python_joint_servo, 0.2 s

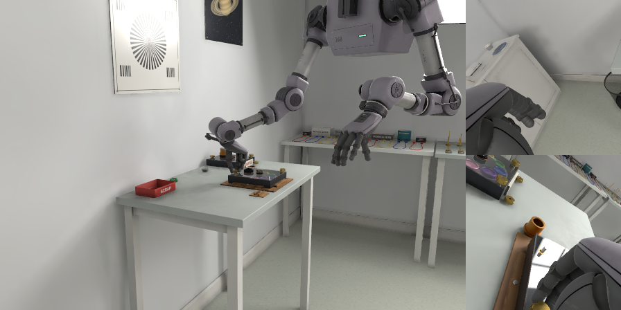R joints 19 3 53 -11 -107 159, 374 -360 59, 0 -1 -100, -94 -34 0, 16, tips 15 31 124, 22 61 125, 5 63 125, -12 43 56, -28 41 51. L joints -30 4 133 2 -66 3, 310 280 215, 0 0 -100, -100 0 0, 96, tips 15 12 123, 26 -105 124, 5 -107 125, -16 -106 122, -40 -102 103. Torso joints 677. Base. Camera 1091 1107 434, -43 -88 -19, -90 44 0
right.servo_j([0.332, 0.045, 0.922, -0.192, -1.862, 2.772])
right.gripper.move(0.016)
right.move_thumb(0.015, 0.031, 0.124)
right.move_index(0.022, 0.061, 0.125)
right.move_middle(0.005, 0.063, 0.125)
right.move_ring(-0.012, 0.043, 0.056)
right.move_little(-0.028, 0.041, 0.051)
left.servo_j([-0.520, 0.062, 2.324, 0.027, -1.157, 0.046])
left.gripper.move(0.096)
left.move_thumb(0.015, 0.012, 0.123)
left.move_index(0.026, -0.105, 0.124)
left.move_middle(0.005, -0.107, 0.125)
left.move_ring(-0.016, -0.106, 0.122)
left.move_little(-0.040, -0.102, 0.103)
torso.move(0.677)
base.move(0.000, 0.000, 0.000)

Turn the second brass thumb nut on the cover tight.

right.servo_j([0.316, 0.035, 0.944, -0.239, -1.851, 2.711])
right.gripper.move(0.017)
right.move_thumb(0.015, 0.030, 0.124)
right.move_index(0.022, 0.062, 0.125)
right.move_middle(0.005, 0.064, 0.125)
